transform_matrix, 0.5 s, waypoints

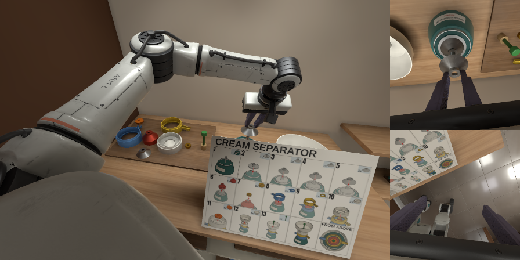R 397 -188 294, -1 0 -100, 0 -100 0, 128. L 628 218 206, 39 28 -88, -59 81 0, 25. Base. Head 43 38. Camera 133 59 538, 57 54 -61, 69 -73 0
right matrix: 1.000 0.000 -0.008 0.397 0.000 -1.000 -0.003 -0.188 -0.008 0.003 -1.000 0.294; gripper: 0.128
left matrix: -0.710 -0.588 0.387 0.628 -0.516 0.809 0.283 0.218 -0.480 0.001 -0.877 0.206; gripper: 0.025
base: 0.000 0.000 0.000
head: 0.758 0.659

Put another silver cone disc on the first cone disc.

left matrix: -0.710 -0.588 0.388 0.627 -0.516 0.809 0.283 0.217 -0.480 0.001 -0.877 0.177; gripper: 0.016
head: 0.756 0.659
